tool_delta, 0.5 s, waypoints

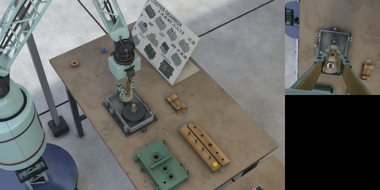R -78 1414 1089, 0 100 0, 84 0 55, 22. Camera 1547, 0 80 60, 100 0 0

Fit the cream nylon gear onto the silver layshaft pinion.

R500500542500500500478
